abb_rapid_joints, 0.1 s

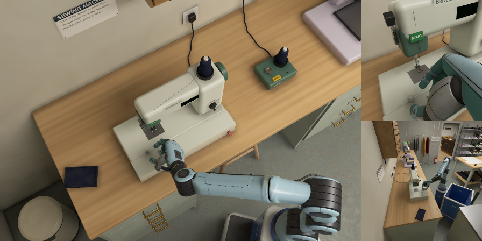R joints -93 -1 10 105 119 -46 -35, 343 652 1027, 0 67 -75, 100 0 0, 23, tips 18 27 148, 18 85 149, 7 52 88, -12 48 79, -25 46 71. Camera -78 388 2432, 38 13 -92, 26 -97 -3
MoveAbsJ [-93.5,-1.3,9.9,104.8,118.9,-46.3,-35.3], vmax, fine, tool0;
g_MoveTo 23.3;
Set_thumb [17.9,27.1,147.6];
Set_index [18.4,84.8,149.1];
Set_middle [7.5,51.6,88.2];
Set_ring [-11.7,47.7,78.7];
Set_little [-25.0,46.1,71.0];

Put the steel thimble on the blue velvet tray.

MoveAbsJ [-93.3,-0.9,10.0,104.5,118.8,-46.2,-35.3], vmax, fine, tool0;
g_MoveTo 23.1;
Set_thumb [17.7,27.1,147.6];
Set_index [18.2,84.5,149.4];
Set_middle [7.4,51.7,89.1];
Set_ring [-11.8,47.7,79.1];
Set_little [-24.7,46.1,71.1];
